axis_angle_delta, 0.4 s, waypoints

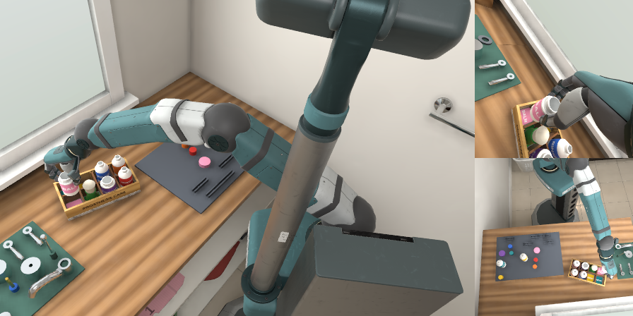R 211 721 148, 0 0 -100, 22 97 0, 38, tips 15 17 124, 24 70 125, 7 70 125. Base. Camera -402 282 1013, 67 -3 -75, 8 -99 11

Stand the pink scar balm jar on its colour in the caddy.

position: -0.5 0.3 -2.5; rotation: 0.42 0.80 0.43 0.4; gripper: 2.3; thumb: 0.1 1.0 -0.1; index: -0.1 -0.6 -0.1; middle: 0.0 -0.5 -0.1
base: 0.0 0.0 0.0
